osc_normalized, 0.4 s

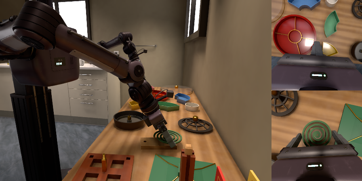R 649 -61 42, 47 20 -86, 40 -92 0, 110. L 409 414 186, 45 7 -89, 17 -99 1, 0. Base. Camera 723 -651 363, -32 92 -24, 94 33 0

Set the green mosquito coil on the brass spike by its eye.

[-0.003, -0.001, 0.000, -0.003, 0.003, 0.001, -0.88, 0.000, 0.000, 0.000, 0.000, 0.000, 0.000, 1.00, 0.000, 0.000, 0.000]
